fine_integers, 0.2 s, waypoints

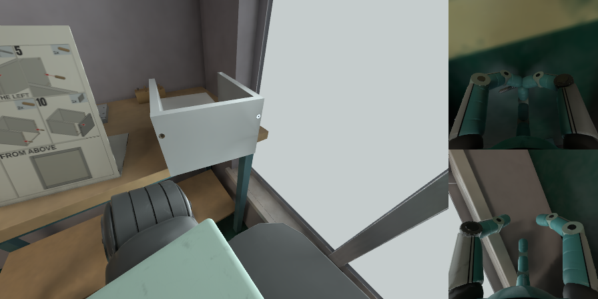R 250 -347 338, 53 -50 -69, -14 75 -65, 50, tips 0 -33 147, 28 16 147, -29 17 146. L 92 379 13, -1 7 -100, -20 98 7, 1, tips 0 6 132, 9 -4 132, -8 -4 132. Base. Head 55 40. Camera 71 69 1065, 44 63 -64, 82 -58 0
25032,-34651,33816,-4374,24777,-8717,4973,0,-3273,14662,2826,1633,14660,-2877,1660,14628,9201,37853,1281,-3146,31234,1062,68,0,643,13195,882,-433,13169,-769,-419,13161,0,0,0,9544,6916

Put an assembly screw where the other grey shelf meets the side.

25030,-34650,33814,-4377,24779,-8719,5002,0,-3275,14716,2825,1671,14638,-2853,1705,14636,9244,37565,2094,-3151,31304,964,0,0,182,12832,118,3,12658,-117,-134,12738,-6,5,-1,9533,6917
